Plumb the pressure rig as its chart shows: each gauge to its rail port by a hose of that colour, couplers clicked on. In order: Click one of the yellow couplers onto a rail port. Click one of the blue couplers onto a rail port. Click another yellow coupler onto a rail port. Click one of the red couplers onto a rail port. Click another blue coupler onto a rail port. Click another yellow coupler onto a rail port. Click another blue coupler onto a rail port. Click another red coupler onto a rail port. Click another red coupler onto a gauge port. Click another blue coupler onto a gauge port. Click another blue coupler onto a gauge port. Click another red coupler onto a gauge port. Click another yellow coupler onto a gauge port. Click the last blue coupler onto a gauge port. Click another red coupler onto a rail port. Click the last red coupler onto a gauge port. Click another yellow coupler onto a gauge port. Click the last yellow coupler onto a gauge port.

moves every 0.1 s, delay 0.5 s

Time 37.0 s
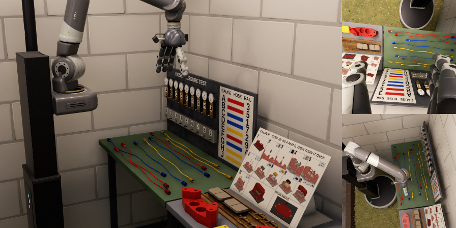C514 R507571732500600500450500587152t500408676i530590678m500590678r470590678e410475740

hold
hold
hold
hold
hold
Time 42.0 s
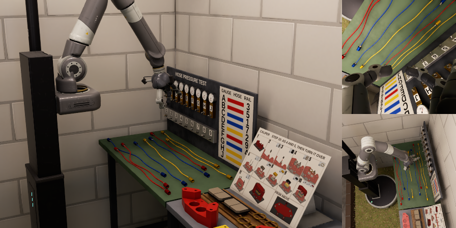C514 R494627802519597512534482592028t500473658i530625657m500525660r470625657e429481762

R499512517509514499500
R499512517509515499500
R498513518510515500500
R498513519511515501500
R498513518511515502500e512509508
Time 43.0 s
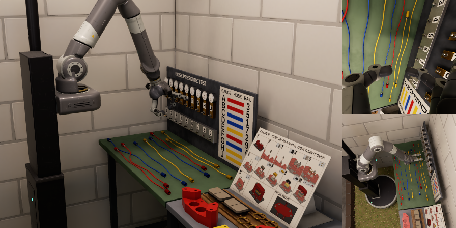C514 R494640821529592528575460553028t500473658i530625657m500525660r470625657e439489770

R493510516513515504500e508511512
R493510516513514505500e507511512
R492509515512513505500e507511512
R492508513512513505500e506511512
R491508512511512505500e505511512
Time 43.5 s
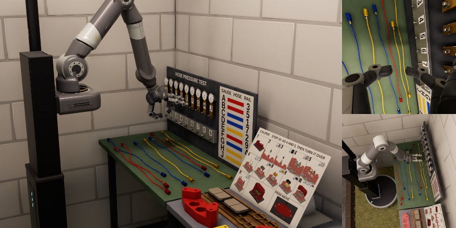C514 R491646831534586538589458517028t500473658i530625657m500525660r470625657e444494778

R491507511511511505500e505511511
R492506510511511505500e504510510
R492506509510510505500e504510510
R493505508509508504500e504509509
R493504508508507504500e503508508
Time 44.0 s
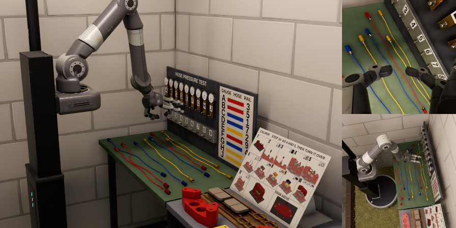C514 R487651839537581547593466486028t500473658i530625657m500525660r470625657e447500785

R493504507507507504500e502507508
R494503505506506504500e502506507
R495503504506504503500e502506506
R496502504505504503500e501505504
R497501503503503502500e500503503
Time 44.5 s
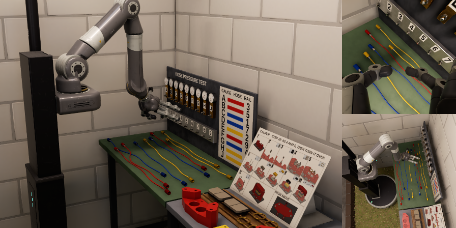C514 R482655845539574555590482461028t500473658i530625657m500525660r470625657e449505791

R497501502502502501500
R498501501502501501500
R500500500
hold
hold
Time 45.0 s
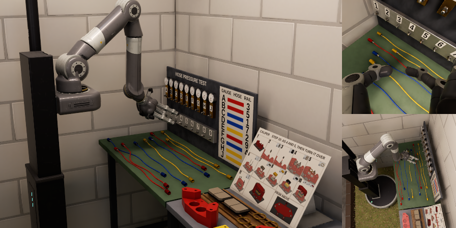C514 R479656848539571558587492451028t500473658i530625657m500525660r470625657e449509794

hold
R498507503500495500500
R495515505500490501500
R493521507500486502500e518520499
R491524509501483502500e521524498
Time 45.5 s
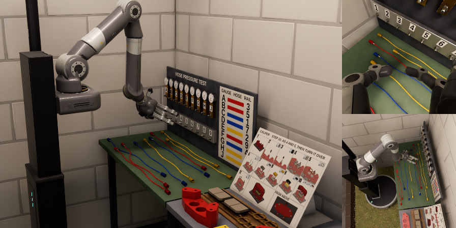C514 R479656848539570559586495449028t500473658i530625657m500525660r470625657e450510794

R490526510501482502500
R491526510501482503500
R491526510500482503500
R491526510500482502500
R491525511501482502500e514528500
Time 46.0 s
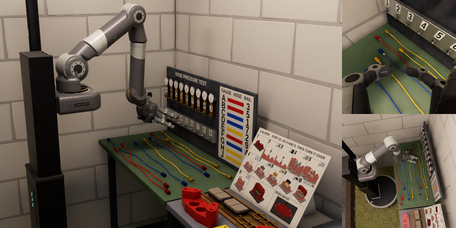C514 R476663851528571565593496464028t500473658i530625657m500525660r470625657e455515794

R493525512500482503500e511528502
R502525514500484503500e510528503
R511523515500488502500e508529505
R516519512499493501500e506523503
R514515508e503516503
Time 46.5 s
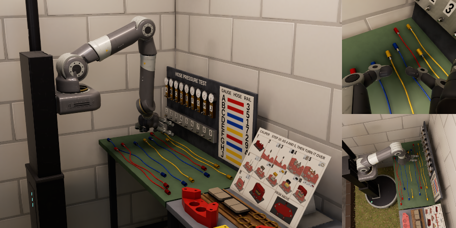C514 R470678857501571571600500498028t500473658i530625657m500525660r470625657e466530793

R500509500
R483505492
R473503487
R470500485
R469499485
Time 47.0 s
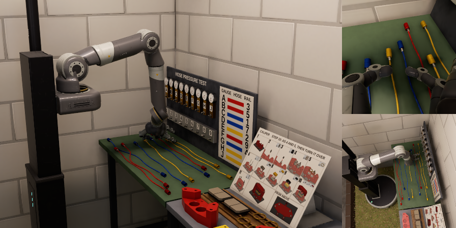C514 R473691865483571568598504521028t500473658i530625657m500525660r470625657e471545795

R472497487e497495503
R485488493501500499500
R502480499501501499500r500499501
R523484504500502497500
R541492507500504495500
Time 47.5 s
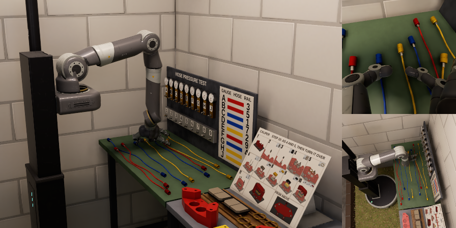C514 R464693860483571568598503521028t500473658i530625657m500525660r470625656e472547795

R548501509501505494500e502503498
R548507509501505493500e503511501
R541510508501504494500e503514503
R531510505501504495500
R517506503
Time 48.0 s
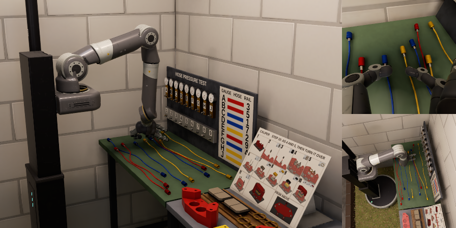C514 R463686857488571569598499518028t500473658i530625657m500525660r470625657e470540794

hold
hold
hold
R499503507499499500500
R499507514
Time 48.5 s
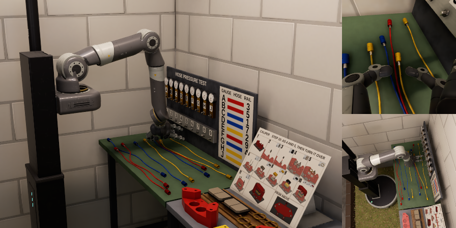C514 R485690862501570571599489510028t500473658i530625657m500525660r470624657e472545794

R498511517500498500500
R498514516t500504500m500496500
R499513511t500505500m500495500
R499509505m500495500
R500504501t500504500m500495500
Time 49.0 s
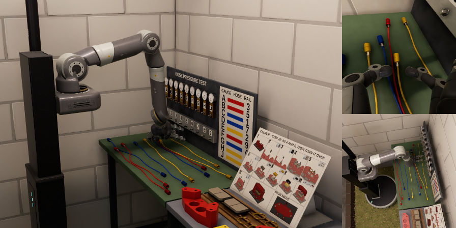C514 R486691865500571571599489511028t500473658i530625657m500525660r470624657e472546795

R500502500m500495500
Rt500503500m500495500
Rt500503500m500495500
Rt500503500m500495500
Rt500504501m500501500
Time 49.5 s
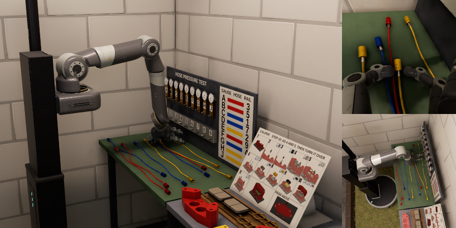C514 R484697871499570571599489512019t500477658i530625657m500520660r470624657e471553798

Rt500502499i500499501m500494497
Rt500503499i500497503r500498501
Ri500496503r500497502
Rm500494497r500496503
R501497499t500503498i500498502m500493497r500495504
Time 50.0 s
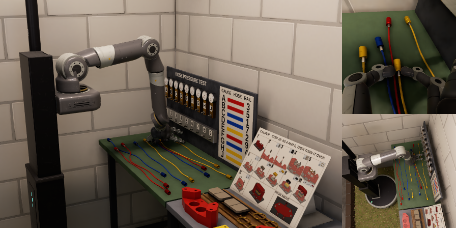C514 R484697871499570571599489512011t500480658i530625657m500514661r470624657e471553798

R501490499t500504498i500495504m500492496
R502478496500502500500t500505497m500491496r500495504e496478498
R503468491500505500500i500498502r500496503e494468496
R504465484500510501500t500506497i500503498m500490495r500496503e493463492
R506467478500514501500
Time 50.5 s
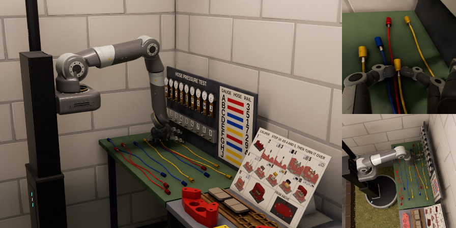C514 R484697871499570571599489512010t500480658i530621660m500514660r470622659e471553798

R508471474500516501500t500508496m500488494r500497502
R508477473500517502500
R509483471500518502500i500501499m500487493r500498502
R509488471500518502500t500509495m500486492r500498502e493483496
R509491472500517501500t500510495i500498501r500497502
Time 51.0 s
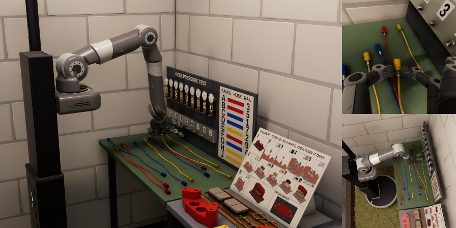C514 R487682865507571570599489500010t500480658i530616664m500513660r470615665e469540796

R509494472500517501500i500496503m500485491
R510496471501518501500t500511494i500495503m500484491
R510497471501518501500i500494504m500483490r500498501
R510497472500517501500
R511497473500517501500t500512493i500495503m500482489r500498501e497495500
